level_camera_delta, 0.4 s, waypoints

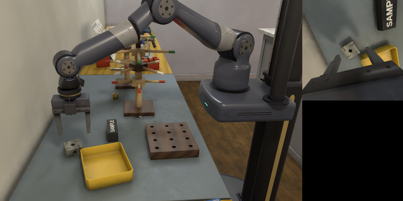R -246 444 758, 0 100 0, 98 0 18, 77. Base. Camera 1323, 0 40 91, 100 -1 0

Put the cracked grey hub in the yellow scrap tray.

R501516495501471501500 B500500500
